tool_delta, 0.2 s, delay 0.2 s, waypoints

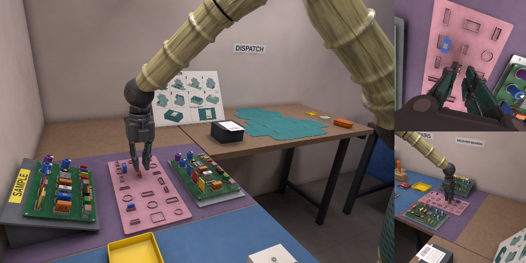R -159 396 698, 0 100 0, 91 0 42, 19. Base. Camera 448, 2 37 93, 100 -6 0

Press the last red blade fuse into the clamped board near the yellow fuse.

R500497508500500500500
